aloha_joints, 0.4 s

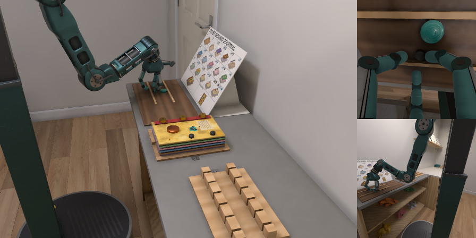R joints -6 12 104 31 -82 148, 474 116 28, -3 13 -99, -71 -70 -7, 35, tips 0 -26 152, 22 13 152, -22 13 152. Torso joints 665. Base. Camera -73 -1148 630, 42 76 -49, 88 -48 0
[-0.102, 0.201, 1.809, 0.535, -1.438, 2.588, 0.24, 0.000, -0.026, 0.152, 0.022, 0.013, 0.152, -0.022, 0.013, 0.152, 0.665, 0.000, 0.000, 0.000]

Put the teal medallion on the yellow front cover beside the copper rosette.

[-0.106, 0.233, 1.834, 0.508, -1.490, 2.608, 0.25, 0.000, -0.027, 0.152, 0.023, 0.013, 0.153, -0.023, 0.014, 0.152, 0.665, 0.000, 0.000, 0.000]
